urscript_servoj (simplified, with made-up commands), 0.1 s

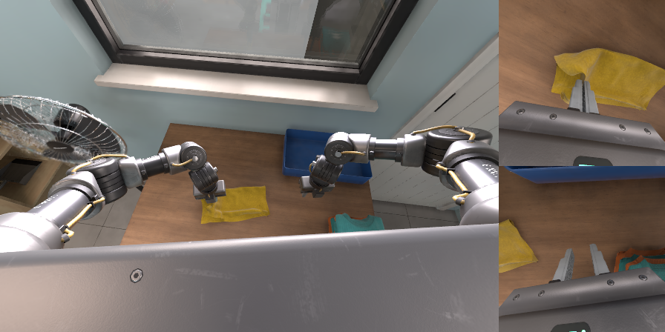R joints 56 38 -98 100 -63 -31 146, 388 -257 101, 0 0 -100, 1 -100 0, 31. L joints 45 18 -83 85 -75 -40 154, 396 124 76, 0 0 -100, 9 -100 0, 2. Torso joints 938. Base. Camera 115 -4 856, 48 -3 -88, -6 -100 0
right: servoj([0.9695, 0.6588, -1.7184, 1.7419, -1.1073, -0.5457, 2.5526])
right: rq_move(183)
left: servoj([0.7936, 0.3219, -1.4497, 1.4888, -1.3168, -0.7062, 2.6809])
left: rq_move(250)
set_torso([0.938])
set_base([0.000, 0.000, 0.0000])

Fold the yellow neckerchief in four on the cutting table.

left: servoj([0.7999, 0.3080, -1.4463, 1.4936, -1.3405, -0.7065, 2.7068])
left: rq_move(243)
